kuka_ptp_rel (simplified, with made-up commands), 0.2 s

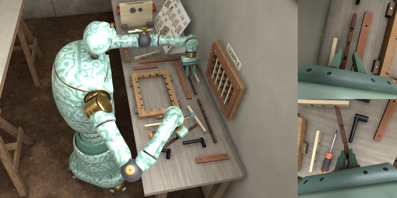R joints 50 65 -26 122 -146 121 -28, 462 -335 95, 24 10 -97, 48 -88 3, 11. L joints 87 15 -61 45 -131 106 -97, 663 124 51, 0 -38 -93, -100 -1 1, 31. Torso joints 258. Base. Camera 178 -981 1196, 12 63 -76, 98 -18 1

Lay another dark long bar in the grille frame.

R: PTP_REL {A1 5.51, A2 -4.76, A3 -6.15, A4 3.33, A5 -1.38, A6 3.31, A7 -0.34}
R: GRIP(0.0)
